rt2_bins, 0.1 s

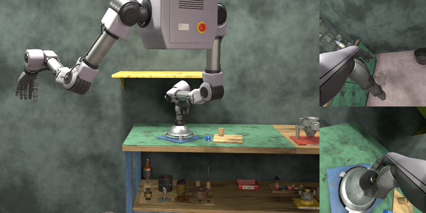R 462 -365 97, -2 -1 -100, 79 -62 -1, 50, tips 14 8 124, 23 73 125, 5 74 124, -12 43 56, -28 40 51. L 593 424 273, 0 0 -100, -100 0 0, 96, tips 15 12 123, 26 -105 124, 5 -106 125, -16 -106 122, -40 -102 103. Base. Camera -1390 1046 530, 81 -56 -15, -57 -82 0

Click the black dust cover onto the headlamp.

0 128 128 130 128 128 128 161 128 128 128 128 128 128 128 128 128 128 128 128 128 128 128 128 128 128 128 128 128 0 128 128 128 128 128 128 128 128 128 128 128 128 128 128 128 128 128 128
